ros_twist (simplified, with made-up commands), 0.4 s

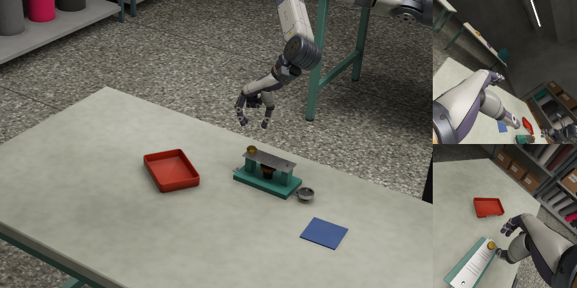R 462 -524 161, 14 4 -99, 1 -100 -4, 38, tips 15 20 124, 24 73 126, 6 73 126, -10 40 66, -21 39 60. L 634 83 284, -8 -100 0, -99 8 -7, 96, tips 15 12 123, 21 -106 124, 4 -106 125, -13 -107 122, -28 -104 102. Base. Camera 2015 -66 1082, -80 -29 -52, -36 93 4

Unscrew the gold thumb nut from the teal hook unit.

right_twist: {linear: {x: 0.007, y: 0.002, z: -0.015}, angular: {x: -0.07, y: 0.29, z: -0.10}}
right_gripper: {position: 0.038}
right_thumb: {thumb_x: 0.000, thumb_y: 0.000, thumb_z: 0.000}
right_index: {index_x: 0.000, index_y: 0.000, index_z: 0.000}
right_middle: {middle_x: 0.000, middle_y: 0.000, middle_z: 0.000}
right_ring: {ring_x: 0.000, ring_y: 0.000, ring_z: 0.000}
right_little: {little_x: 0.000, little_y: 0.000, little_z: 0.000}
left_twist: {linear: {x: 0.000, y: 0.000, z: 0.000}, angular: {x: 0.00, y: 0.00, z: 0.00}}
left_gripper: {position: 0.096}
left_thumb: {thumb_x: 0.000, thumb_y: 0.000, thumb_z: 0.000}
left_index: {index_x: 0.000, index_y: 0.000, index_z: 0.000}
left_middle: {middle_x: 0.000, middle_y: 0.000, middle_z: 0.000}
left_ring: {ring_x: 0.000, ring_y: 0.000, ring_z: 0.000}
left_little: {little_x: 0.000, little_y: 0.000, little_z: 0.000}
cmd_vel: {linear: {x: 0.000, y: 0.000}, angular: {z: 0.000}}
